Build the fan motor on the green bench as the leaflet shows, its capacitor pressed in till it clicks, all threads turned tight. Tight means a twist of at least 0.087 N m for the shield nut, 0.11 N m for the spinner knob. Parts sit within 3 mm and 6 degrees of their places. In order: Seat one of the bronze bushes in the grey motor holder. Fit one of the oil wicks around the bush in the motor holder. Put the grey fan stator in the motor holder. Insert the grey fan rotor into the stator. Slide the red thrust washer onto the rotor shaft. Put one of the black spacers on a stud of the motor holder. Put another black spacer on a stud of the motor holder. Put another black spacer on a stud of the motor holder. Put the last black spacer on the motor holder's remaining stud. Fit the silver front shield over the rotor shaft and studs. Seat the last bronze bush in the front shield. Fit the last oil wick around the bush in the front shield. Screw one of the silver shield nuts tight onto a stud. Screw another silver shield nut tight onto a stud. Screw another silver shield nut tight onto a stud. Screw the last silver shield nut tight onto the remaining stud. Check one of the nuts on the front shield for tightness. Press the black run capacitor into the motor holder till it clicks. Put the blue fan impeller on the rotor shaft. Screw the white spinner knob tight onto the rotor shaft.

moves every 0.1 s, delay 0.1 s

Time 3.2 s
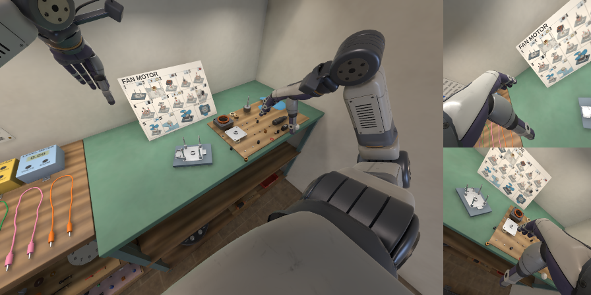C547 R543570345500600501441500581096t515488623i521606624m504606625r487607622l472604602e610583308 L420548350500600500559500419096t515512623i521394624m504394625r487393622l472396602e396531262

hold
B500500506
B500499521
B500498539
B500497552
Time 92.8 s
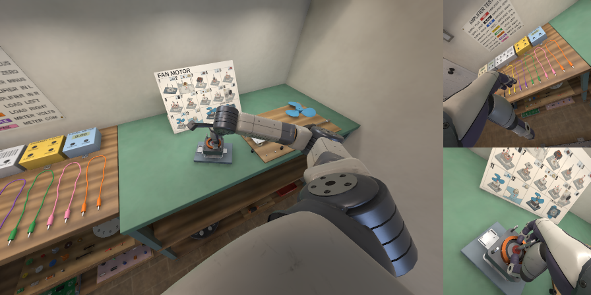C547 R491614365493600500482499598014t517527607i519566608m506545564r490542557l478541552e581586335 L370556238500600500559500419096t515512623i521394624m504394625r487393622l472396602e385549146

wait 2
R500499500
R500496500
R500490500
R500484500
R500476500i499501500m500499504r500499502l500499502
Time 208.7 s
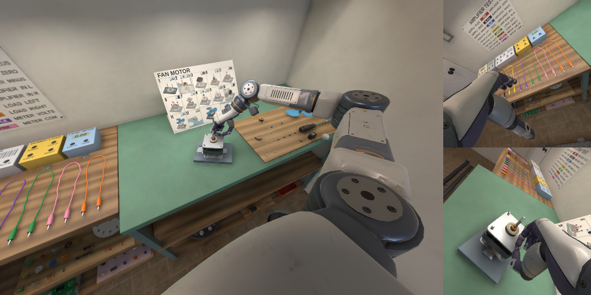C547 R500611373492599493402491484000t518535607i519557608m507544574r490540566l479539559e592556336 L370556238500600500559500419096t515512623i521394624m504394625r487393622l472396602e385549147

R500500500500507499500t501506497i501496497m500500497r500501498l500500498
R501501500499515499500t501510495i501494495r500500497
R501500500498527498500m500500497l501500497
R501500500497537497500i501492496m500500497r500500497
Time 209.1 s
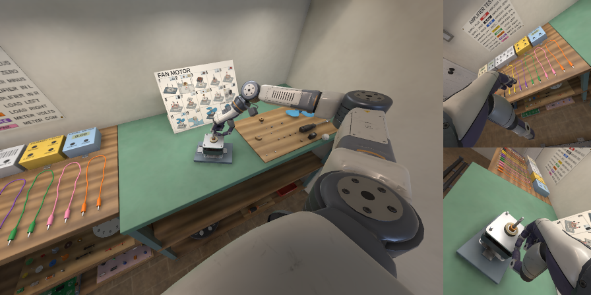C547 R500611373492599493401492492000t518535606i519556607m507544572r490541564l479539558e593556335 L370556238500600500559500419096t515512623i521394624m504394625r487393622l472396602e385549147

R501500501497543497500t501508497m500500497r500500497l501501498
R501500500497543497500m500500497l500500498
R501500500496542497500m500500497r500500497l500500498
R501501500496543497500
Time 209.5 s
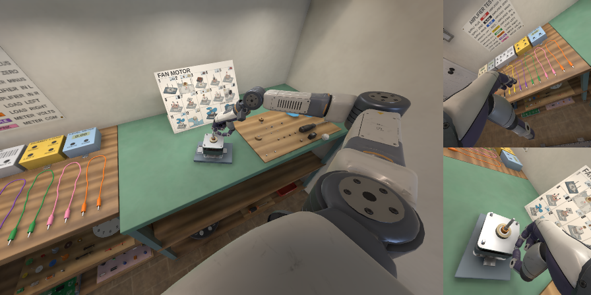C547 R500611374492600494409496542000t517536606i519555607m507544568r490540561l479540555e599555331 L370556238500600500559500419096t515512623i521394624m504394625r487393622l472396602e385549147

R501501500496545497500m500500497r500501497l500501498
R501501500497547497500
R501501500496553496500m500500497r500501498l500501498
R501501500495559495500
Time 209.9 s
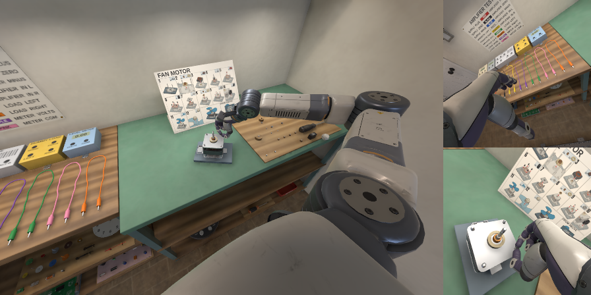C547 R500611373492599493446502584000t517536606i519555607m507544565r490541558l479540553e597555332 L370556238500600500559500419096t515512623i521394624m504394625r487393622l472396602e385549147

R501501500495561495500
R501501499495559495500m500501499r500501499l500501499
R500500500497543496500
R500500500498522497500
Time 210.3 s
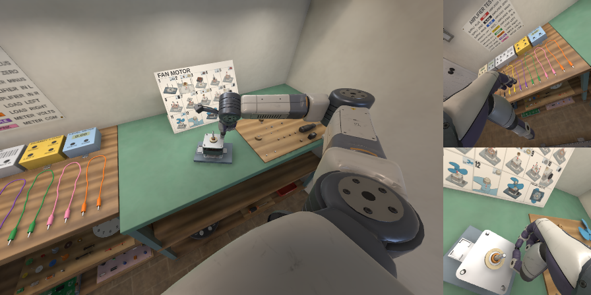C547 R501611373491599493519508598000t517536606i519555607m507544563r490541557l478541552e584557341 L370556238500600500559500419096t515512623i521394624m504394625r487393622l472396602e385549147

Rr499501499
hold
hold
Rt501505498i501496498
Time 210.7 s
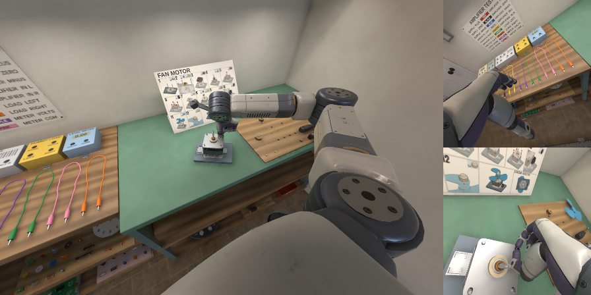C547 R501611373492599494538509592000t517535606i519555607m507545562r490542556l478542551e578558344 L370556238500600500559500419096t515512623i521394624m504394625r487393622l472396602e385549147

R500500501500496500500t500501499i500499499
R500500501501481501500t500498500i500501500
R500501502503463503500t500496501i499503499
R500500501504447504500i500503500
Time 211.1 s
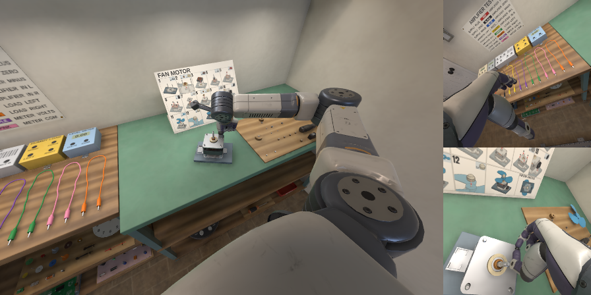C547 R501611373492599493524509597001t517534606i519556608m507545562r490543556l478542551e580558343 L370556238500600500559500419096t515512623i521394624m504394625r487393622l472396602e385549147

R500499501505440505500t500498500
R500498501505442505500
R499498501504448505500t500502499i499502500m500499503r500499502l500499501
R499499501504453504500m500499507r501498506l500500503
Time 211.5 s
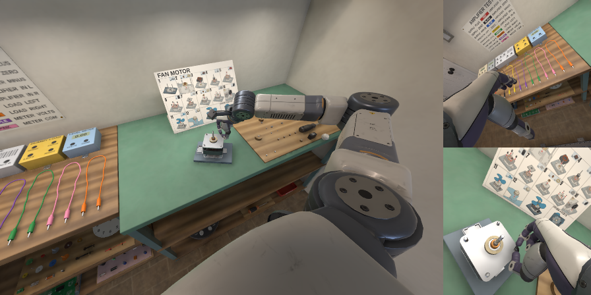C547 R500611373493599493453503588005t517531606i519558608m507545562r490542556l478542551e595556333 L370556238500600500559500419096t515512623i521394624m504394625r487393622l472396602e385549147

R498500500503455504500m500499509r500499505l500499504
R499501500503457504500i500501500r500499503l501498506e503497498
R498500500503458505500m500500502r500500502
R499500501503457505500m499500502r500500502l500499502
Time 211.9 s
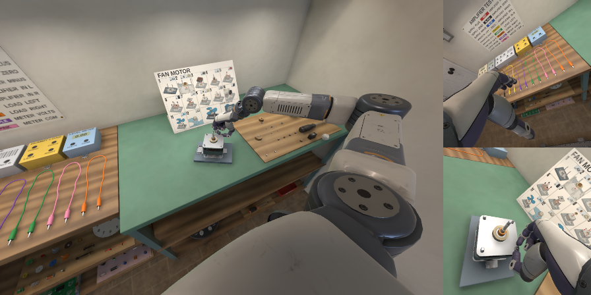C547 R500612373493600493412497548004t517533606i518560608m507543571r490541561l478540556e599556330 L370556238500600500559500419096t515512623i521394624m504394625r487393622l472396602e385550147

R499501500503455504500m499500502r500500502l500500502
R499501500504454504500r500500502
R498500499503465503500m500500502r500500502
R498500499502482502500r500500502l501500501
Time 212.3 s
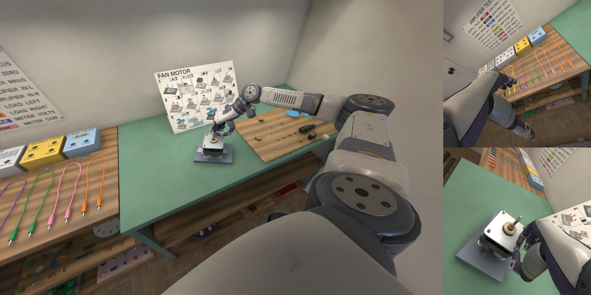C547 R500612373492599493401492493004t517533606i518561608m506543573r490541564l478539559e594558334 L370556238500600500559500419096t515512623i521394624m504394625r487393622l472396602e386549146

Rr500500502
hold
hold
Rt500505500i500495500
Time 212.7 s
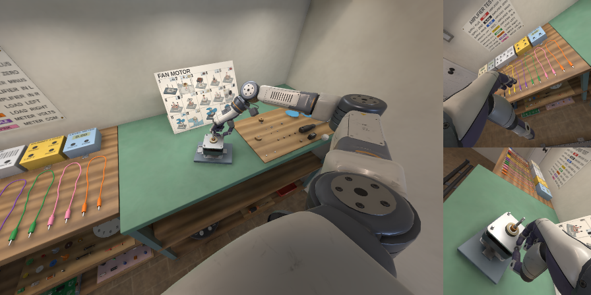C547 R499612373492599494402491484004t517533606i518561608m506543574r490541566l479539559e592559336 L370556238500600500559500419096t515512623i521394624m504394625r487393622l472396602e385549146

hold
R501500500t501499500
R500500500499502500500t501498500i501495500
R500501500499506499500t501501499i501497499
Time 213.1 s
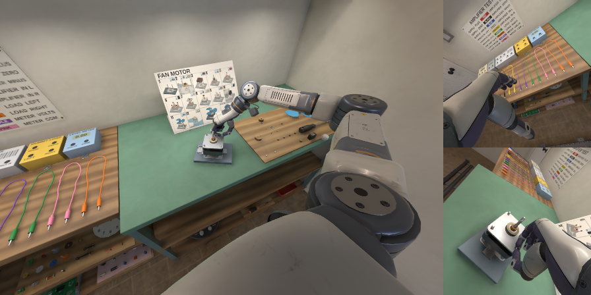C547 R500612373492599494402491484001t517534606i518557608m506543574r490541566l479539560e592559335 L370556238500600500559500419096t515512623i521394624m504394625r487393622l472396602e385549146

R500501500499513499500t501506498i501495497m500500497r500500497l500500497
R502501500498526498500t500505498i500497497
R502500500497537497500i500497498m500500497r500500497l501500497
R502500500497543497500m500500497r500500497l501501498
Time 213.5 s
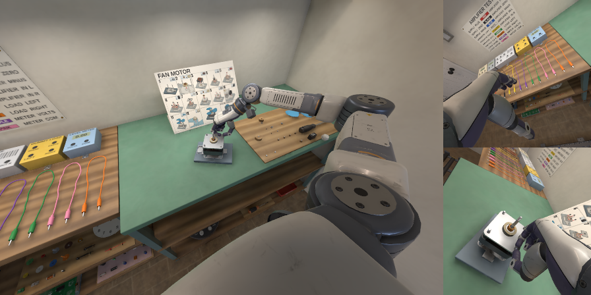C547 R500612373492599493401493507000t517535606i519556607m506543572r490540563l479539557e594558334 L370556238500600500559500419096t515512623i521394624m504394625r487393622l472396602e386549146

R501500500497543497500t501504499i501495498m500500497l501501498
R501500501497542497500t501505498i501494497m500500497r500500497l500500498
R501501501497543497500t501506498i501493497m500500497r500500497l500500498
R501501500497546497500t501507497m500500497l500500498
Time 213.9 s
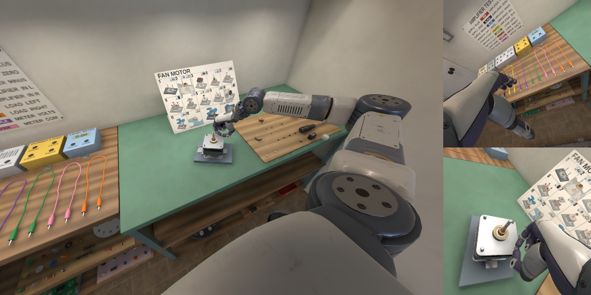C547 R500612373492599493419498558000t517536606i519556607m506543568r490540560l479540555e599556330 L370556238500600500559500419096t515512623i521394624m504394625r487393622l472396602e386549146

R501501500497548497500t501508496i501492496m500500497r500501497l500501498
R501501500496553496500m500500497l500501498
R501501500495560495500m500501498
R501500499495562495500m500501498r500501499l500501499
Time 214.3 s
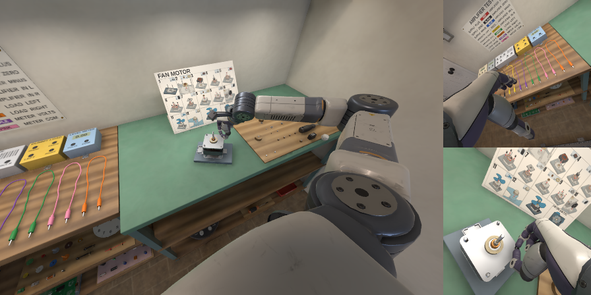C547 R501612373492599493470504595000t517536606i519555607m506543564r490541557l478541552e595558333 L370556238500600500559500419096t515512623i521394624m504394625r487393622l472396602e385549147

R500500499496559495500e453509528
R500500500497542496500
R500500500i501494497m500501499r499501499
R500500500499506499500
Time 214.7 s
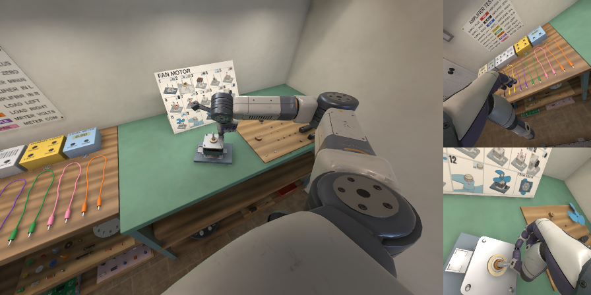C547 R501612373492599494536509593000t517535606i519554607m506544563r490542557l478542551e580561342 L370556238500600500559500419096t515512623i521394624m504394625r487393622l472396602e386549146

hold
Rt502508496
Rt501505498i500497499
Rt500501500i500499500
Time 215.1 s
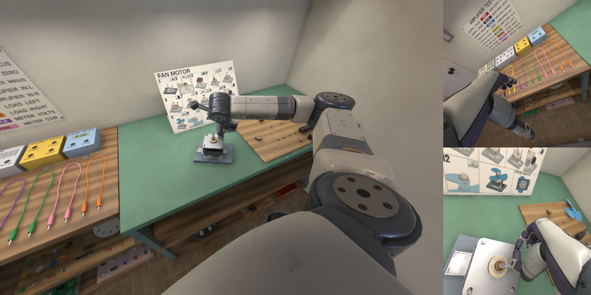C547 R501612373492599494538509592000t517535606i519554607m506545562r490543556l478542551e578561343 L370556238500600500559500419096t515512623i521394624m504394625r487393622l472396602e385549146

R500500501500494500500t500498500i500501500
R500501501501478502500t500496500i500503499
R500501501503459503500
R500500501504445504500
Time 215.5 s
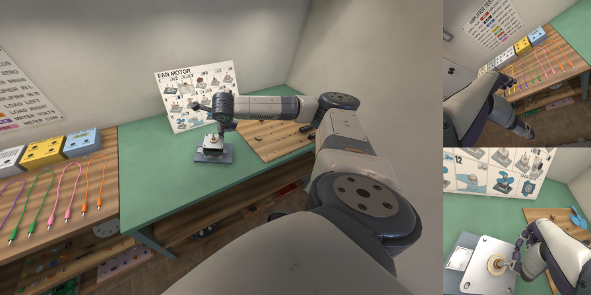C547 R501612373492599493522509597004t517532606i519557607m506545562r490543556l478542551e581561342 L370556238500600500559500419096t515512623i521394624m504394625r487393622l472396602e386549146

R500498501505439505500
R499497501505442505500t500502500i499502500m500499504r500498502l500499501
R499498501504447505500m500498507r500498506l501498505
R498499501504452505500t501502500i500502501m500499508r500500505l500499503
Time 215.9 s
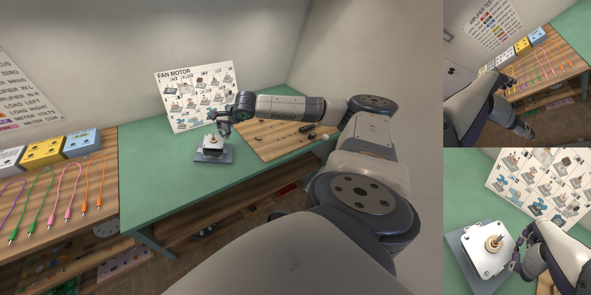C547 R500612373493600493450503586005t517532606i518559607m506545564r490541557l478541552e595558333 L370556238500600500559500419096t515512623i521394624m504394625r487393622l472396602e385549146

R499500501504455505500i500501501m500499507r500500503l501499505
R499500501504456505500m500500502r500500502l501499504
R499501500503456504500m500500502r500500502l501499504
R498501500503455504500m500500502r500500502e489503510
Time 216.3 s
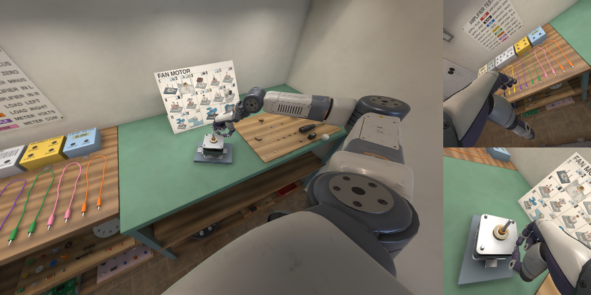C547 R500612373493600493410496544004t518533606i518560608m506543571r490541562l479539558e599557330 L370556238500600500559500419096t515512623i521394624m504394625r487393622l472396602e385549146

R498501499503455504500r500500502
R498500500504457504500m500500502r500500502
R499499499502471503500e484510511
Rr500500502
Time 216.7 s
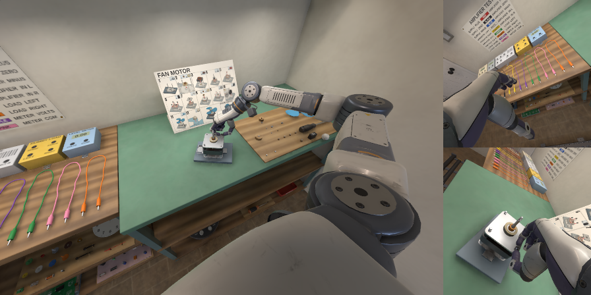C547 R500611373492599493401491489003t518533606i518560608m506543574r490541565l479539559e594558334 L370556238500600500559500419096t515512623i521394624m504394625r487393622l472396602e385549147

Rr500499501
hold
Rt500501500i500499500
Rt500505500i500495500
R500501500
